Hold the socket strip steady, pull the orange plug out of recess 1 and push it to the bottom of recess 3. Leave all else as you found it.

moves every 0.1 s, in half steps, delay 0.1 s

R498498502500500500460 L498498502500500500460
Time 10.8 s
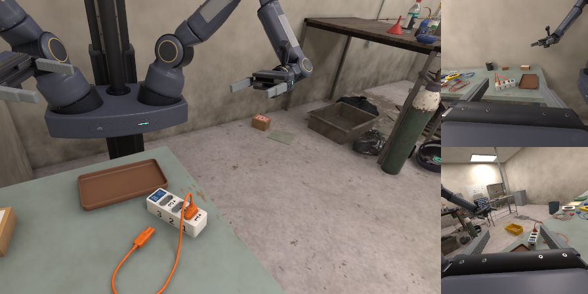C533 R421550376599507491490512401110e342485426 L520563413428507431433520572110e523500487

R506502499500500502460 L495500493502500498460
R517510497502500502460 L491502480507498495460
R532518489505500507460 L484506463513494492460
R547528483506500511471 L475508443520492489460
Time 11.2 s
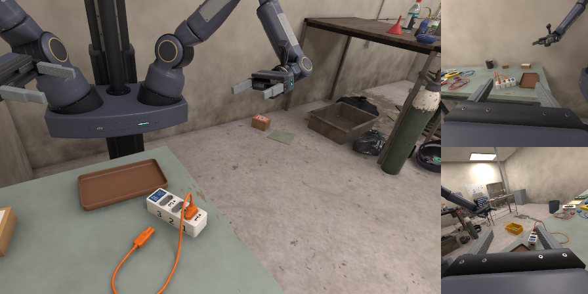C533 R424552375599509491490513401086e342485425 L519564410429511430433519572084e522500487

R560534479506500513500 L469510430522490487460
R569540477506502515500 L466514424527490486466
R571540475503504517500 L466516422529488484500
R569542475503506519500 L466516422529488482500
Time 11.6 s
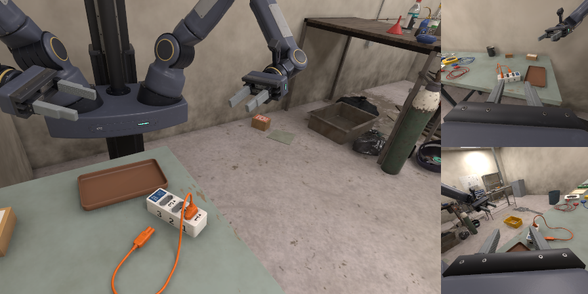C533 R438560370598520491488516402064e346489416 L513567394436531430429512570037e517496483

R567542472501508520500 L466518422527488482500
R568544470501512520500 L466520422527488484500
R565544472501514520500 L468522424529488484500
R565546472499514520500 L466524424529488482500
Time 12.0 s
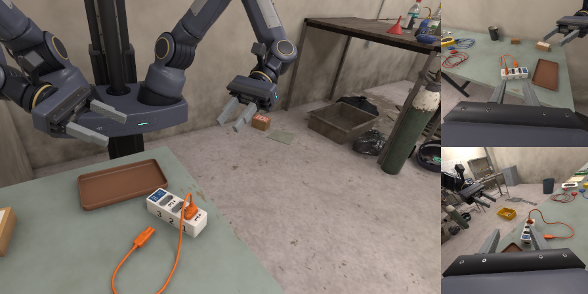C533 R453570364593534485479515403064e355492406 L505571377447553434425506566036e512493475

R563546472499516520500 L467526426527488484500
R563550472498520522500 L467530428527488484500
R562552469496522522500 L467536430529488484500
R560556469496524524500 L466542432529488482500
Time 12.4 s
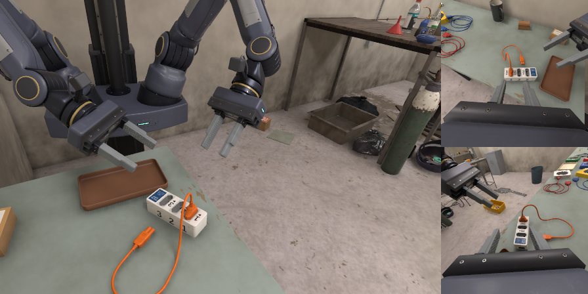C533 R467581357584548474465510407064e367496399 L498578360459571443420502560036e506494460

R551554472496524522500 L470546445527490484500
R536544477497520518500 L480544462520492487500
R523532483496516514500 L486538475516494490500
R512522488496512510500 L490526486509494493500
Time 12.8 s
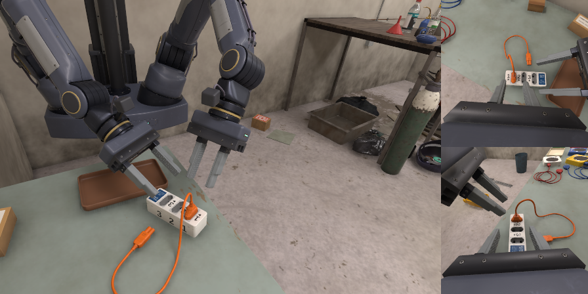C533 R478592352571559461451503413064e392497402 L493588349471585455416500555036e494498442

R505512495 L495514495505496497500
hold
hold
R500498502500502500500
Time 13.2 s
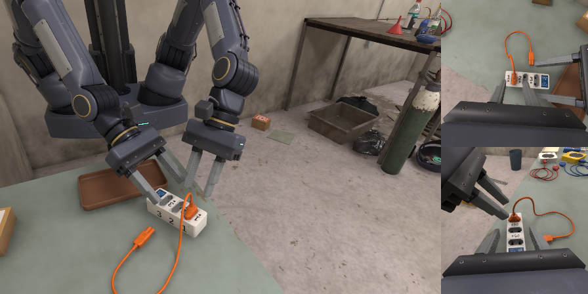C533 R479595350568560458447500415064e400498406 L492591347474587458415500553036e491500438

hold
hold
R498498500
hold
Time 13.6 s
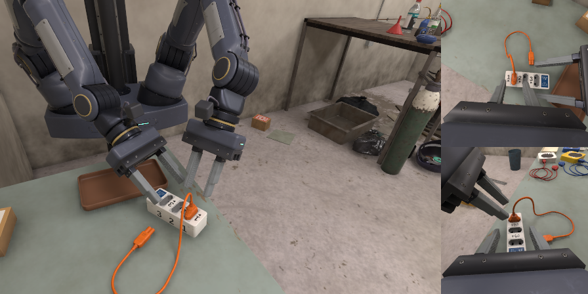C533 R479595350568560457447500415064e401498406 L492591347474587458415500553036e491500438

hold
L497498504
hold
hold
R500500502 L498498500
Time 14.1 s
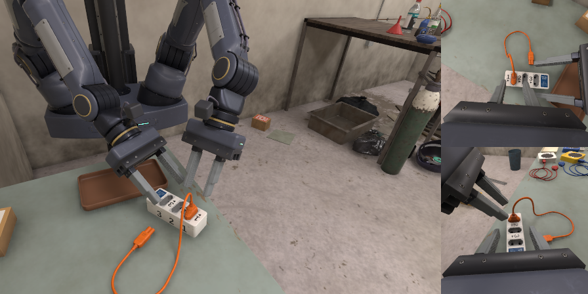C533 R479595350568560457447500415064e400498406 L492591348474587458415500553036e491500438

R509512495 L494508497
R520526489 L491518492
R529544482 L490530486
R533552481 L488536484
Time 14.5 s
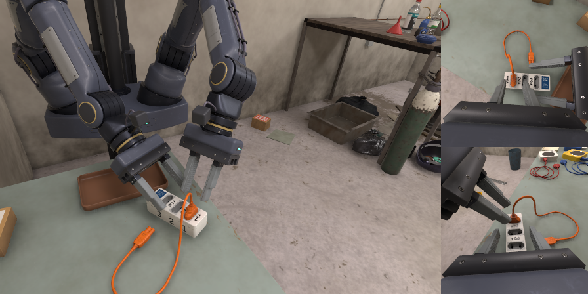C533 R482599348568560458447500415064e403501405 L491594346474587458415500553036e491501437

R527544484 L490530488
R516526490 L493516493
R507512497 L494506497
hold
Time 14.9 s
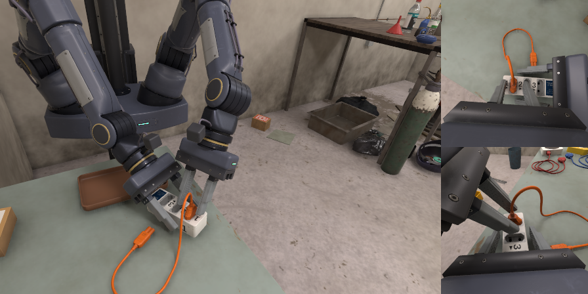C533 R487608345568560458447500415064e410509401 L489599343474587458415500553036e491505433

hold
R498498502498500500460 L500498502500500500464
R498498502500500500460
R498498502500500500460
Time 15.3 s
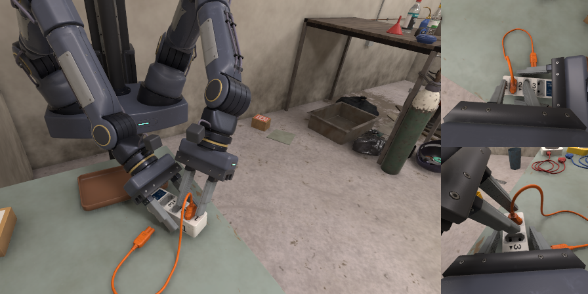C533 R487608345568560457447500415064e411510401 L489599343474587458415500553036e491505432

hold
R500498502500500500460
R500498502500500500460
R500498502500500500490
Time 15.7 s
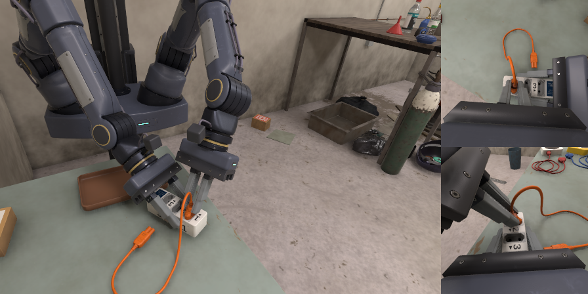C533 R487608345568560457447500415044e411510401 L490599343474587458415500553013e491505432

R500498502500500500490
R500500502500500500490
R500506502
R500514502 L496496501
R500518502 L496490501
R500520502 L496482501
L496472501
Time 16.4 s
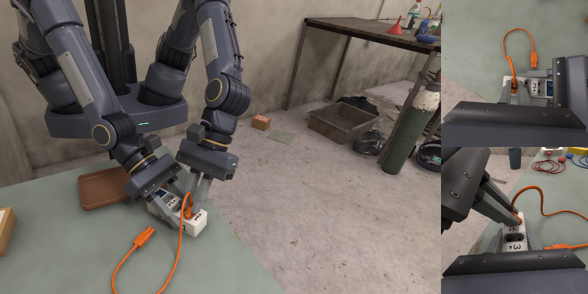C533 R487608345568560457447500415044e411510401 L490599343474587458415500553013e491505432

L496462501
R498518500 L496456501
R498512500 L496460501
R498508500 L500472500
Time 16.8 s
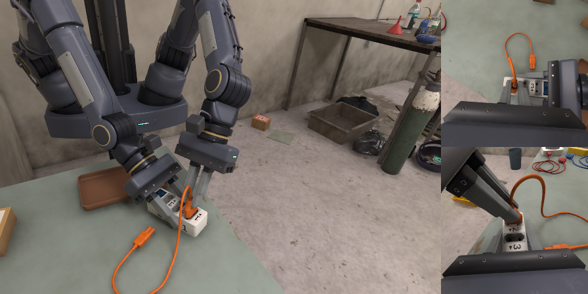C533 R487608345568560457447500415044e411510401 L489594343474587458415500553013e489503434

R498504502 L500478500
R498502502 L500486500
hold
L500498502
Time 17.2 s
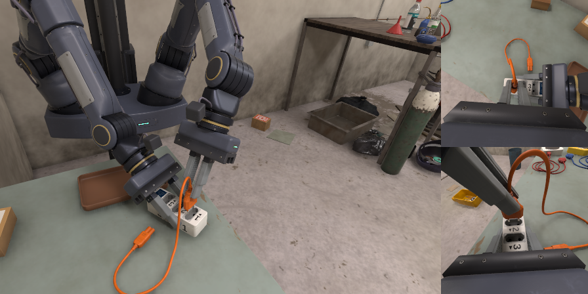C533 R487608345568560457447500415044e411510401 L489589343473587458415500553013e489501436

hold
R498502502500500500510
hold
hold
hold
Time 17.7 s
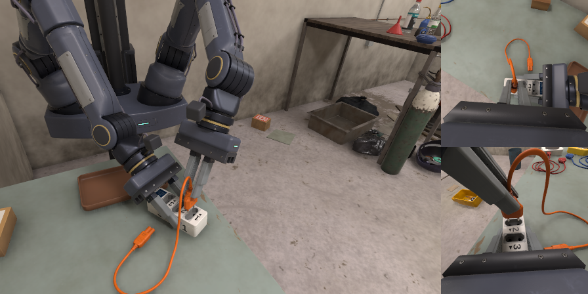C533 R487608345568560457447500415048e411510401 L489589343474587458415500553013e489501436

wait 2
R498498502 L497498504
R487498508 L489496508
R473498518 L475494516
R454496531500500500500 L457496528
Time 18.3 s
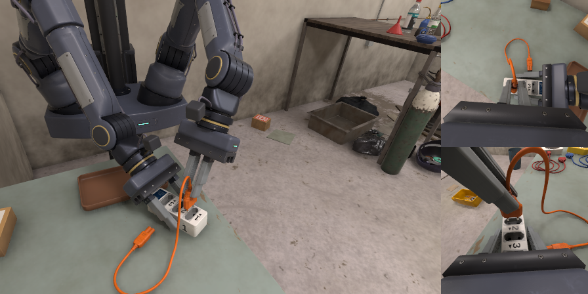C533 R486608346568560457447500415054e411509401 L488589344474587458415500553013e488501436

R441496539 L446498536
R444496535 L448502536
R455498527 L459504528
R477500515 L477504515
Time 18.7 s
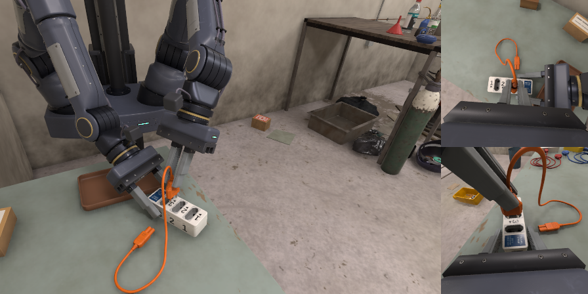C533 R475607353568560457447500415054e408504405 L478589351474587457415500553013e485495441

hold
hold
R498498502500500500460
R498498502500500500460
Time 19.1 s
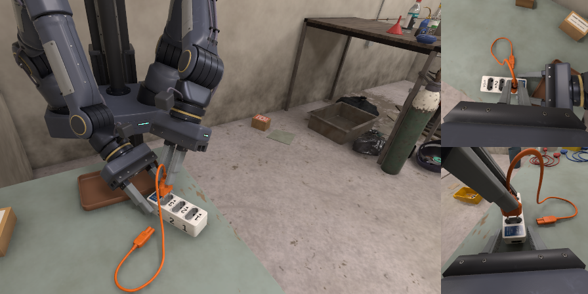C533 R473608354568560457447500415054e407503405 L476590352474587458415500553013e484494441

R500498500500500500460
R500498500500500500460
R498498502500500500490
R498500502500500500490
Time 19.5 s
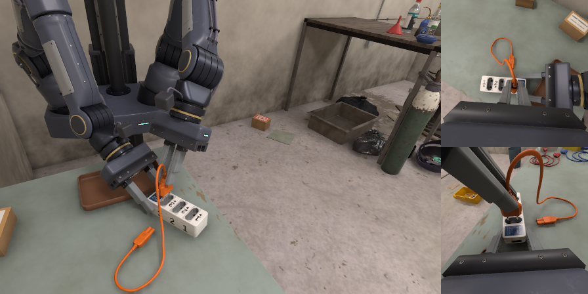C533 R473607354568560458447500415044e407503405 L476590352474587458415500553013e484494441

R500500502500500500490
hold
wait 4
R500504502 L500508500
R500508502 L500516500
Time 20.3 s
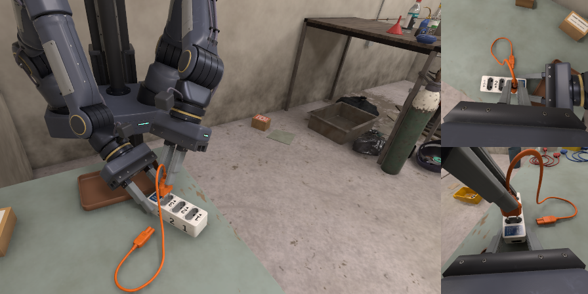C533 R473608354568560457447500415044e407503405 L476590352474587458415500553013e484495441

L500520500
L500520500
L500520500
L500516502
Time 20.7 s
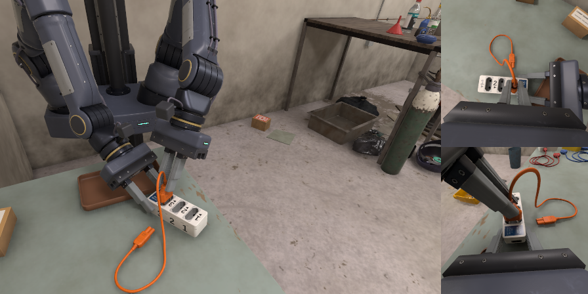C533 R473608354568560457447500415044e407503405 L476595352474587458415500553013e485496439

L500514502
L500518502
L500524502
L500524502
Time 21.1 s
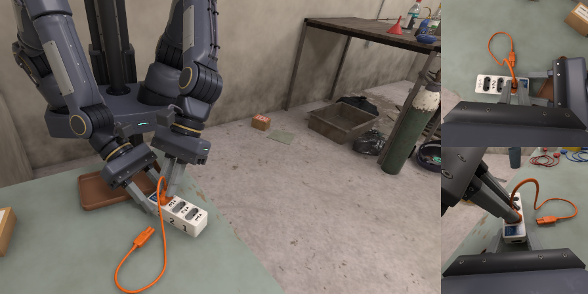C533 R473608354568560457447500415044e407503405 L476598352473586457415500553013e486498438

L500528502
L500532502
L500530502
hold
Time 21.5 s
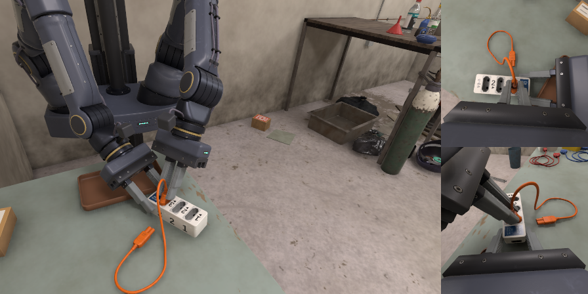C533 R473608354568560457447500415044e407503405 L476600352473586456415500553013e487499437

L500520502
L500512502
L500504502
L500496502
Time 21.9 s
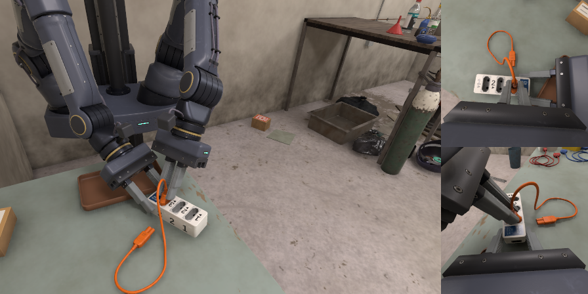C533 R473608354568560457447500415044e407503405 L476600352473586457415500553013e487499437

L500494502
hold
hold
R498504502 L497498504
R498500502500500502520 L498500502502500498523
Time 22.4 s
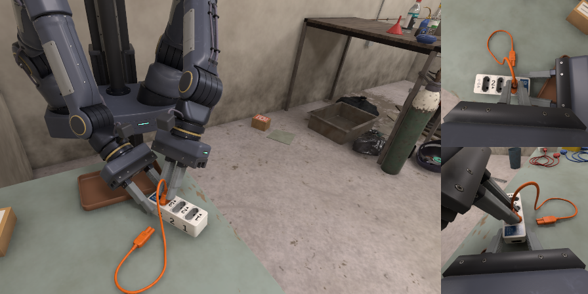C533 R473607354568560457447500415044e407503405 L476599352474586457415500553013e486499437

hold
L500500502500500500500
R500498502
hold
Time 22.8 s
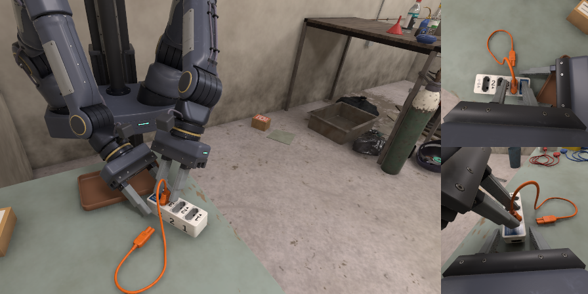C533 R472608354568560457447500415064e407503405 L476600352474587457415500553036e485499437

hold
R498496502 L499496504
R489486508 L504484511
R477470515 L509466520
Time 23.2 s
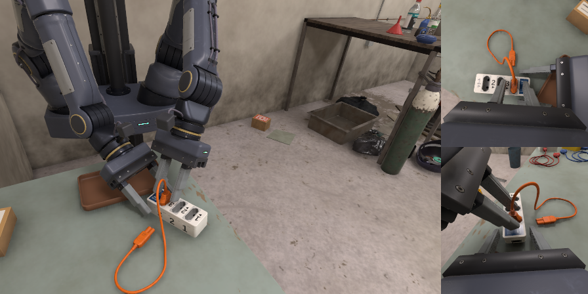C533 R472607355567560457447500415064e407502406 L476599352474587458415500553036e485498437

R462448524 L519442533
R452430533 L525428547
R452428533 L528430551
R459438526 L527444547
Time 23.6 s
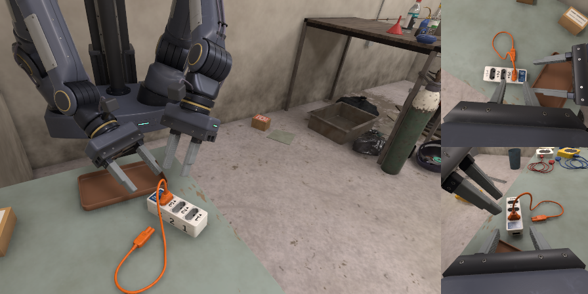C533 R464595360568560457447500415064e398493411 L481586360474587457415500553036e486491447

R471454518 L523462536
R482470513 L514478525
R493486507 L506492513
hold
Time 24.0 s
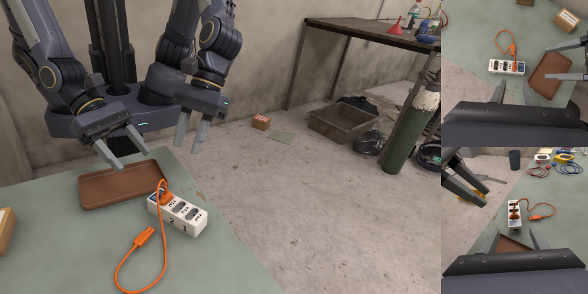C533 R458586363568560457447500415064e386486417 L485579367474587457415500553036e487487457

L500498502
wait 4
R497498504
hold
hold
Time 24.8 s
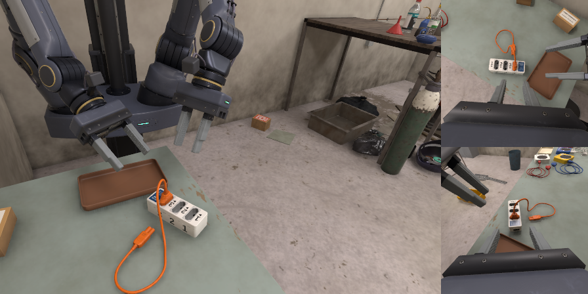C533 R458586364567560457447500415064e385486418 L485579367474587458415500553036e488486457

hold
hold
hold
hold
